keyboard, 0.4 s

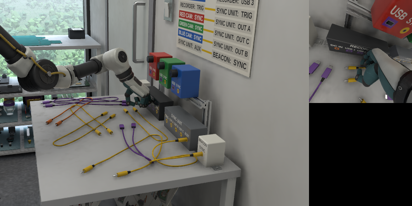R -55 471 1358, -13 98 16, 99 14 -2, 6, tips 18 31 107, 18 61 107, 6 44 74, -10 41 66, -21 39 60. Base. Camera 494, 1 31 95, 100 -3 0

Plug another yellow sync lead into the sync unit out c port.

> f20 index 0 1 0
